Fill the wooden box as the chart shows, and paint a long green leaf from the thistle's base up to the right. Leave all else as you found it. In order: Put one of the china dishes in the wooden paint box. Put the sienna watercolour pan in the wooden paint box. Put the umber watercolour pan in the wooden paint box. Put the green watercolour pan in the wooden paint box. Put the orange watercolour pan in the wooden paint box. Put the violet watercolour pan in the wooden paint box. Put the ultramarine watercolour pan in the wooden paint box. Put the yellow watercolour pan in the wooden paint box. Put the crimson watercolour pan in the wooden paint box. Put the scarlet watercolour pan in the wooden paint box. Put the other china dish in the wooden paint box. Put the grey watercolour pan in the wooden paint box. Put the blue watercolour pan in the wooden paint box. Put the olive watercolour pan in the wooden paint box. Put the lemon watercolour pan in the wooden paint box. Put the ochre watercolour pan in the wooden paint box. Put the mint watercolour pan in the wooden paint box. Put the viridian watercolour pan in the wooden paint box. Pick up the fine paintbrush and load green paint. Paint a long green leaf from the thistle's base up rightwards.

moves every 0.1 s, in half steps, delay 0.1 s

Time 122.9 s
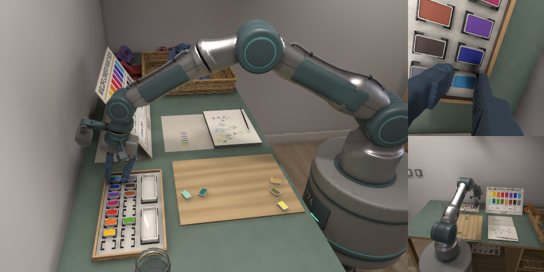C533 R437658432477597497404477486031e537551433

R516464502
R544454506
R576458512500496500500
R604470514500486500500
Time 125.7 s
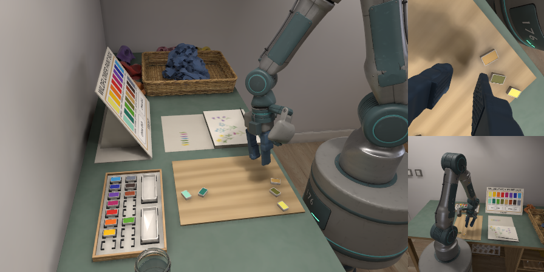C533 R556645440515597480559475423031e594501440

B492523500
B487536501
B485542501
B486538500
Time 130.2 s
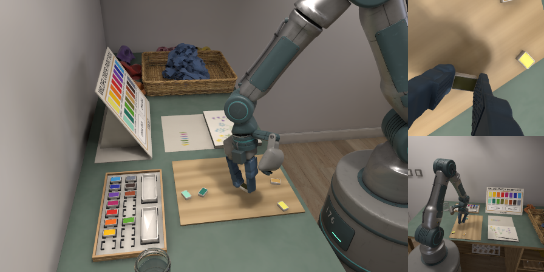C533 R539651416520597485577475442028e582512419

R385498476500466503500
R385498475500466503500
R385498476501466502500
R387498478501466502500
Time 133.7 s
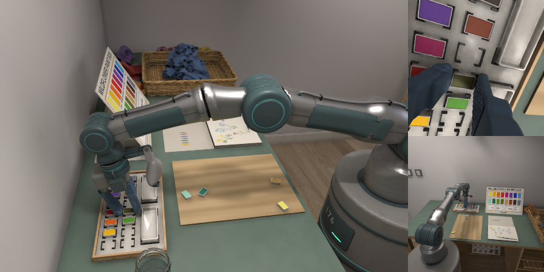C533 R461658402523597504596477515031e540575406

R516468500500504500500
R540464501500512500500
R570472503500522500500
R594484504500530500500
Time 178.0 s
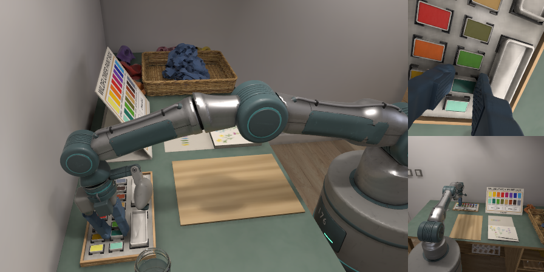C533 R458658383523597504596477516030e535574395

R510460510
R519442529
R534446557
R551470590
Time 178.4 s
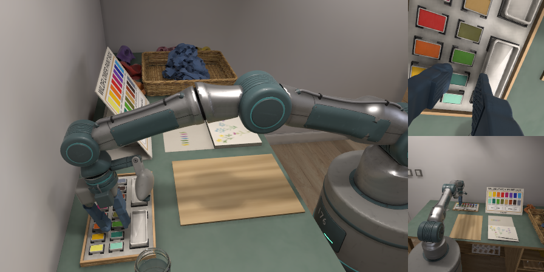C533 R459651386523597504596477516031e537566397

R560490610500500498500
R562496616
R562498614502500498500
R564498614
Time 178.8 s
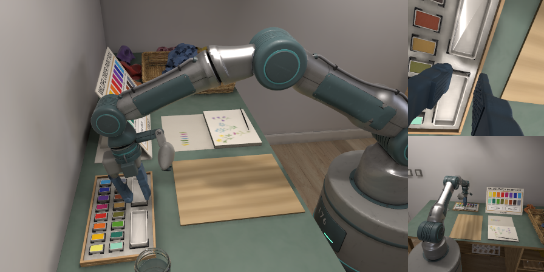C533 R471647407523597503596476516031e544547408

R562496614502500498500
R562496614502500496500
R563498614
R563498614
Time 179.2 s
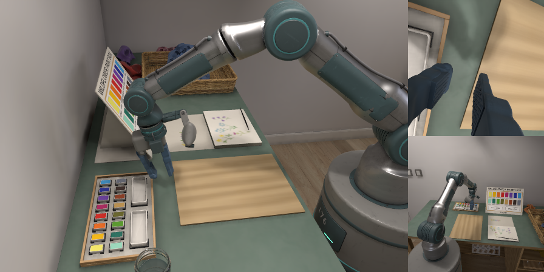C533 R484647432525597504596475516031e550537420

R561496613502500498500
R561496613
R564498613
R562498613502500498500
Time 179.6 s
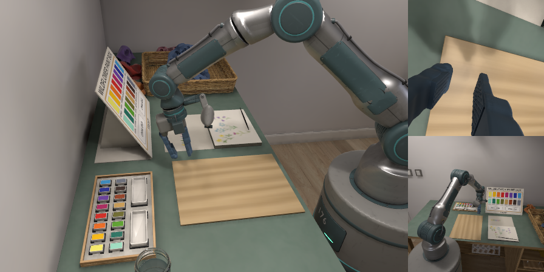C533 R497648456526597503595474516031e557531433

R562496613
R562498613502500498500
R562496613502500498500
R562496613
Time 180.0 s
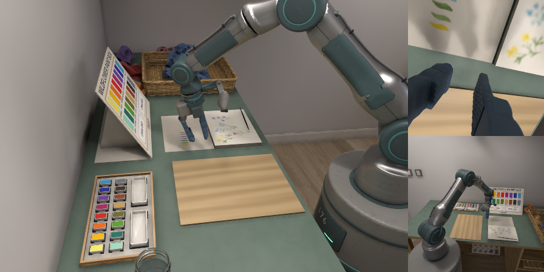C533 R511648481526596503595473516031e563529445

R563496613504500498500
R563498613
R561498613502500498500
R563498614502500496500
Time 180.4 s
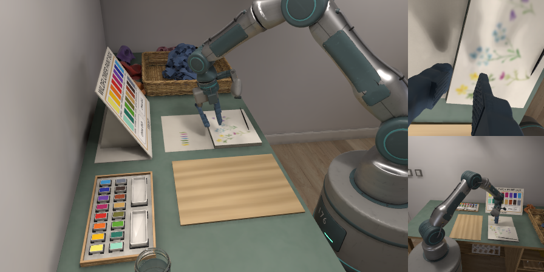C533 R524647505527596504595472516031e570530457

R561496614
R562496612
R562498612
R562498614502500498500
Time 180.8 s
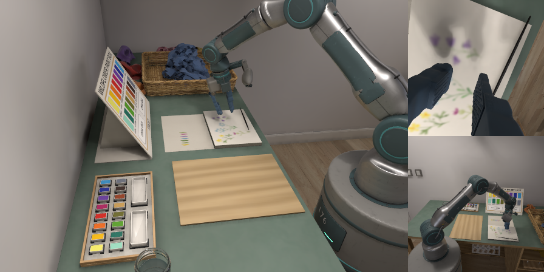C533 R537648530529596504594471516031e575535470

R560500612
R559502604504500498500
R547512582
R526524548
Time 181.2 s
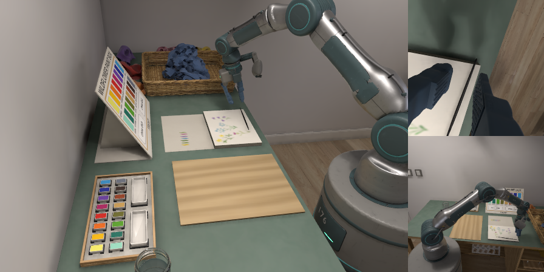C533 R548648551530595503594470515031e581544482

R510524518
R502510504
R502500498
hold
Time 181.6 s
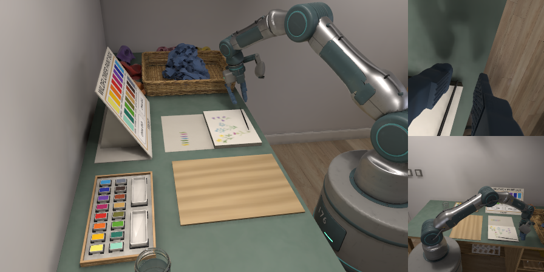C533 R553653561530595504594469515031e582549486

hold
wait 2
R500496496
hold
hold
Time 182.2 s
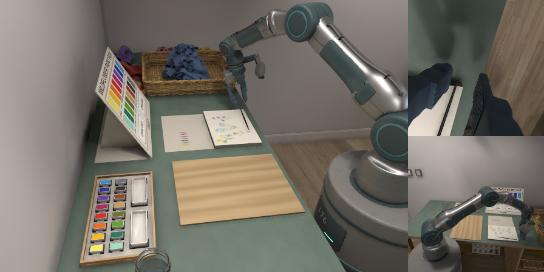C533 R553653560530595505594469515031e582548486

hold
R494510496500500500483
R486526492
R488534490
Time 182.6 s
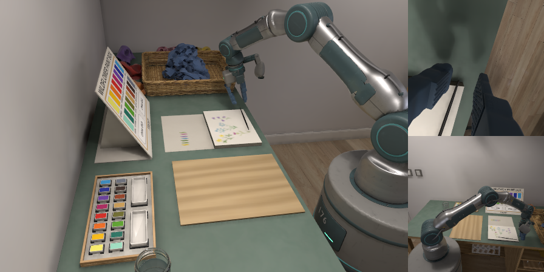C533 R553653560530595505594469515031e581549486

R498532494500498500500
R506528496
R510522496
R508510498
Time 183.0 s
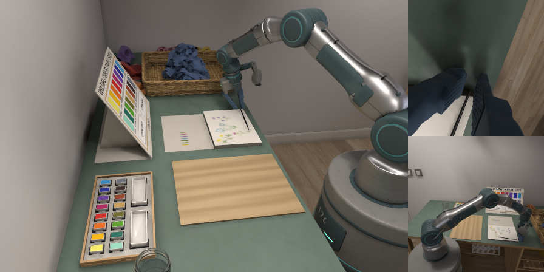C533 R551661559531595505594469516014e579553487

R504502498
hold
hold
R502496498500500500486
hold
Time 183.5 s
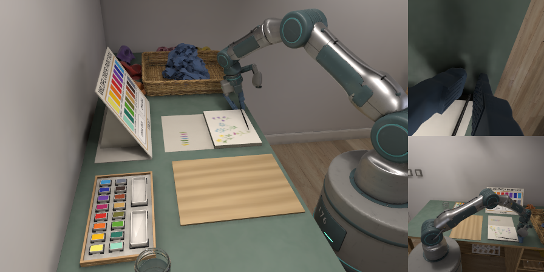C533 R552663559530595505594469516014e579553487

hold
hold
hold
hold
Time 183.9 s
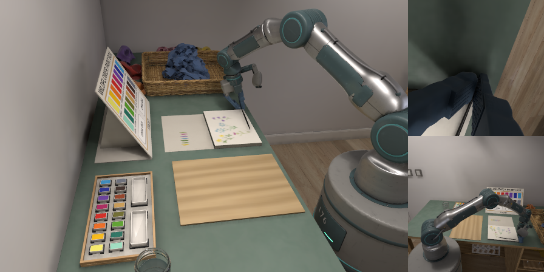C533 R552663559531595505594469516001e579554487

hold
hold
R502486498
R500464496502500500500
R486446482506496500500
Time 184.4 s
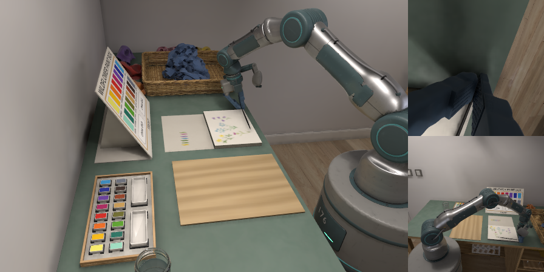C533 R552661559531595505594469516001e579553487

R466442458510488496500
R446446438514484494500
R438452426518482495500
R436454422518482495500
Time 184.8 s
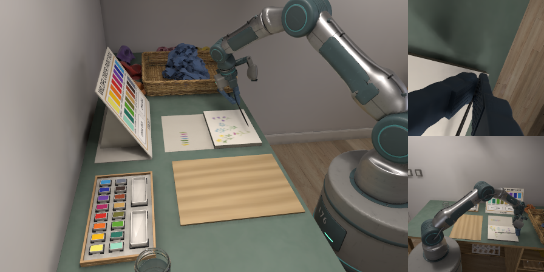C533 R543650549532593516591465521001e577543478

R439456418518482498500
R439456418518482498500
R440458416518482499500
R442458416517482497500
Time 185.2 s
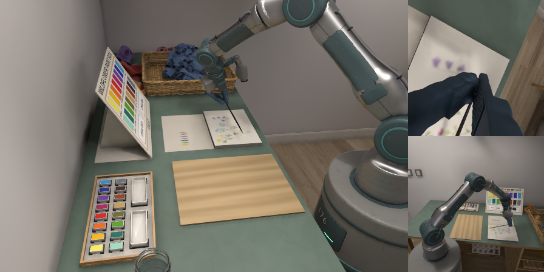C533 R529641532531589534587459528001e572532462

R445458415518482500500
R445458412518482500500
R446458410518484501500
R449460410518484502500
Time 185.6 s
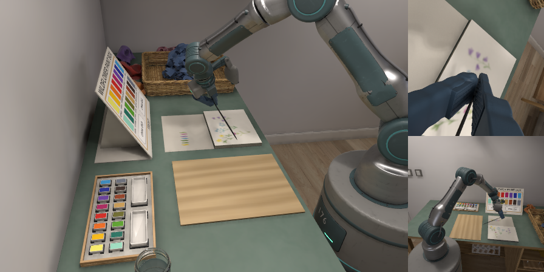C533 R516632514526583550582454534001e569525447

R449460410518484504500
R451460409516484504500
R454458407516484504500
R455460405517484506500
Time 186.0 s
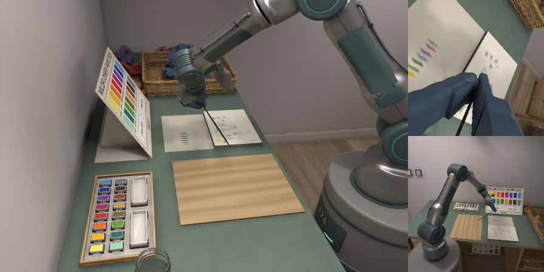C533 R504624495517576563579451537001e568520433

R456460403517486506500
R458462403517486507500
R460460404517486507500
R463460401518486509500
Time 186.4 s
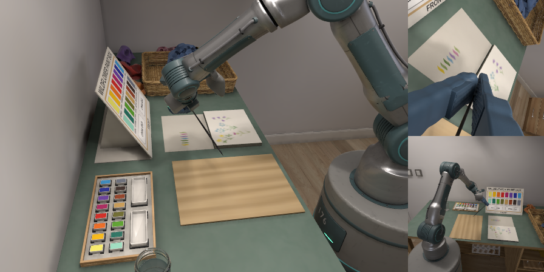C533 R496617477507568573577450539001e568518420

R464462399518484509500
R466464400516484508500
R467462399515486511500
R470462398514486511500
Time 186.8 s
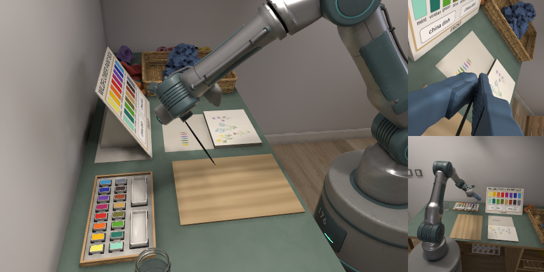C533 R486608453493557582576450542001e569517407

R472462398516486513500
R475464397514486515500
R475464397514486515500
R477464396513486515500
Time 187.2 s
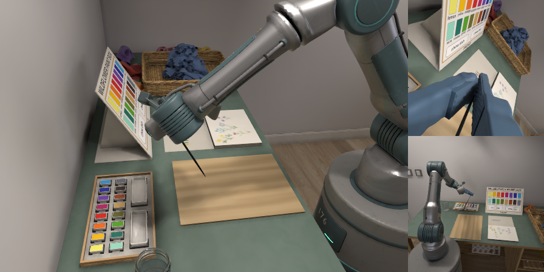C533 R480600430479547586576453544001e570517396

R478464397513486516500
R481464396511484517500
R482464394511484517500
R485464394510486521500
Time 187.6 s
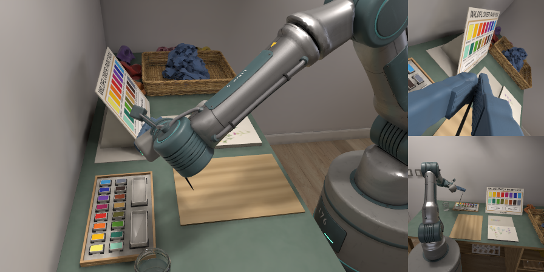C533 R474593407464535587577458549001e572519385

R486466395509486521500
R487466395508484522500
R489466395507484522500
R489468396506486521500
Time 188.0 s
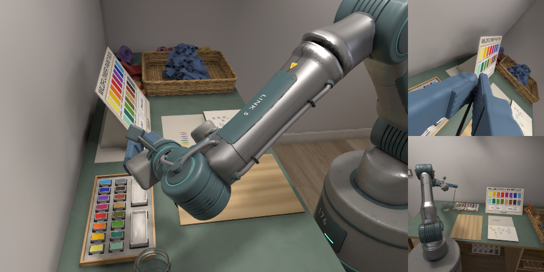C533 R471586383451523584577467555001e573523375

R483476399504486519500
R476484404502490516500
R471492410500494510500
R470498423501496504500
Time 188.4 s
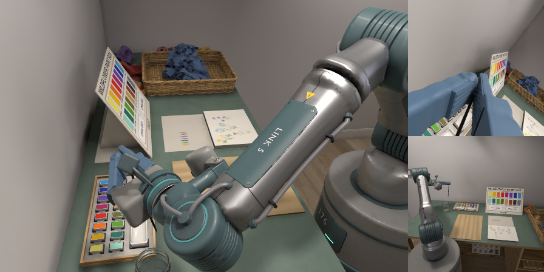C533 R467582361442515580576475560001e572529364

R477500443
R486500466
R495498489
hold
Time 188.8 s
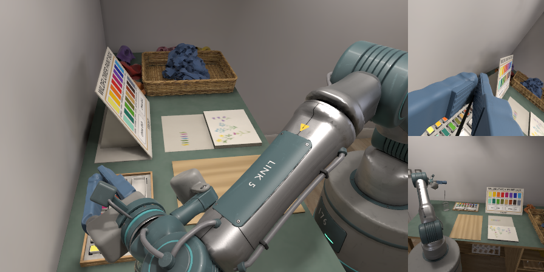C533 R462582350441514580576476560001e569540356

hold
hold
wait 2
R503498508
hold
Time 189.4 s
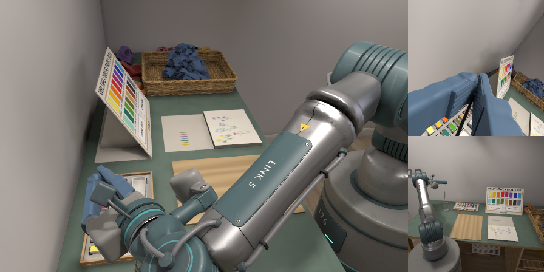C533 R462582350441514579576476561001e569540356

hold
hold
R503506515
R507518524500504500500
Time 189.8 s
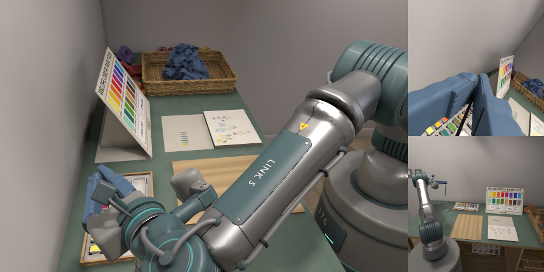C533 R462583351441514579576476561001e569539357

R513540523
R521562509
R525574504
R525574504
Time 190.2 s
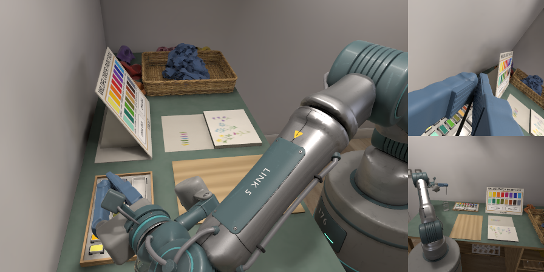C533 R464591354442513580577476559001e568540357

R522570507
R519560509
R513536501
R505506494
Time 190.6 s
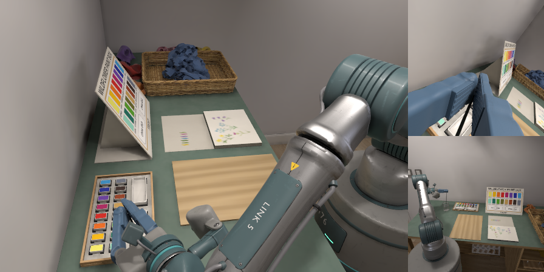C533 R469607355442513580577476559001e567545354

R496468498
R486440505
R480420507
R478416503
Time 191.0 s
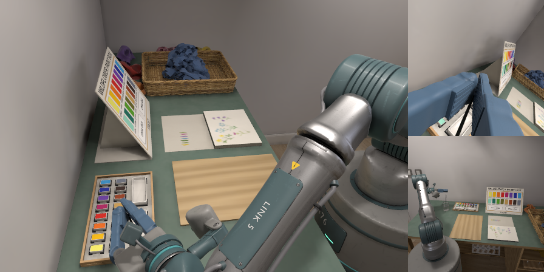C533 R468602354442514580577476559001e567543355

R475414503
R473418510
R466440535
R457468560500498500500
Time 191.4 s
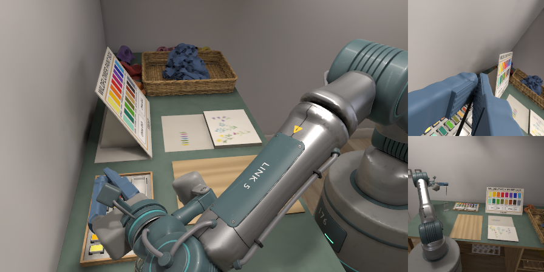C533 R463587354443514581577476559001e568539358

R445496571502492496500
R440514567504486492500
R441528544507478488500
R444538524511474484500
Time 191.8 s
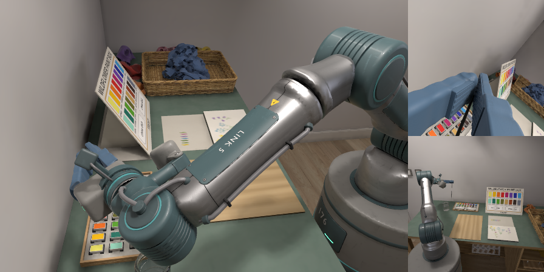C533 R450583368439515578573472562001e564537366

R452544507513472482500
R456548503515470483500
R461548497516470485500
R467548497518470486500
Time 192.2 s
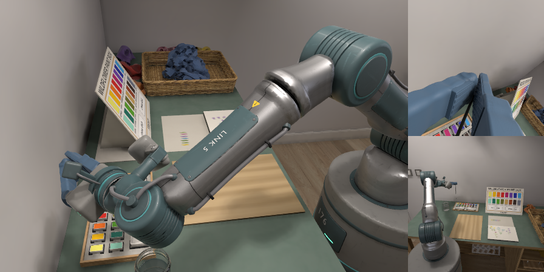C533 R439592371427516566556458571001e560538370

R473548493519470490500
R480550493518470491500
R488556493516474493500
R495562495515478496500
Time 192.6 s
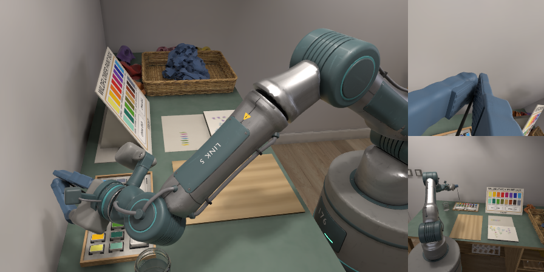C533 R432603369416515552536444574001e558540372

R497556495511486498500
R500540500
R502520501
R503504503
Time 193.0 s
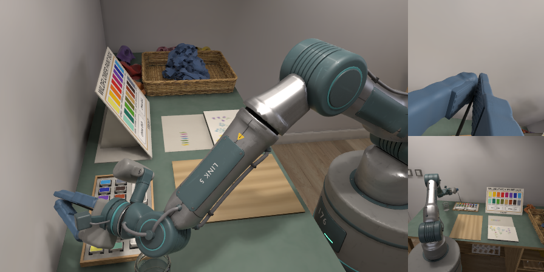C533 R431615368411513544527437573001e554545372

hold
hold
R497502503
R493508504
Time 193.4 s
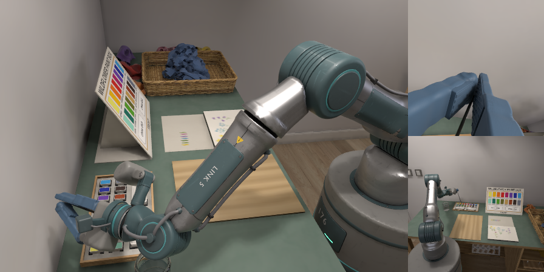C533 R431616368411513544527437573001e554545372

R494514505
R499512504
R499504498
R496498493
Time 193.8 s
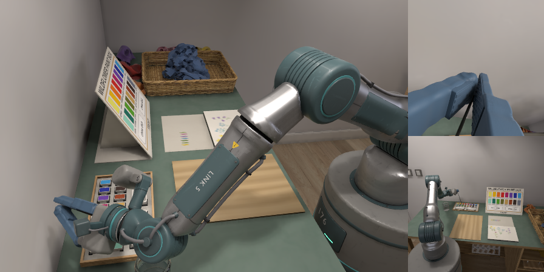C533 R430619368411513544527437573001e553548372

R493498489
R494498492
R500498500
R508496509
